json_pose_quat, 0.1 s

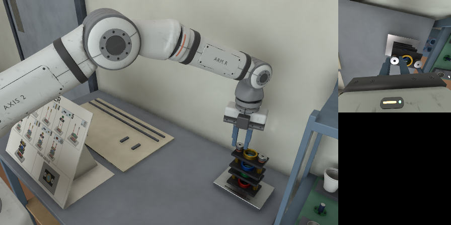R 694 -316 165, -1 0 -100, 27 -96 -1, 24. Base. Camera 93 -557 629, 65 57 -51, 66 -75 0
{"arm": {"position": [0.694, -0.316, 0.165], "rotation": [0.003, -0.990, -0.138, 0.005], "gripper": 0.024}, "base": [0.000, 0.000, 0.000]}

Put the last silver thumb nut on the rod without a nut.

{"arm": {"position": [0.695, -0.316, 0.165], "rotation": [-0.002, -0.995, 0.097, 0.004], "gripper": 0.000}}
